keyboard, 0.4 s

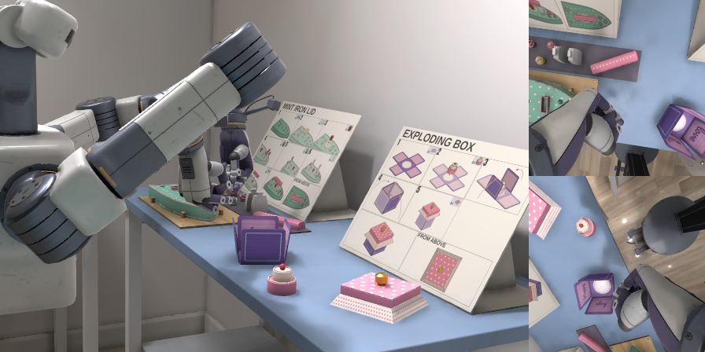R -56 305 1377, 60 50 63, -21 85 -48, 0, tips 21 44 80, 17 47 124, 6 44 74, -10 40 66, -22 39 59. L -54 324 1602, -15 65 -75, -30 -75 -59, 0, tips 21 -44 81, 18 -47 124, 6 -44 74, -10 -40 66, -22 -38 59. Base. Camera 434, 1 18 98, 100 -4 0

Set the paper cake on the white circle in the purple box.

R> a19 r11 s24 k7 q8 L> r1 w1
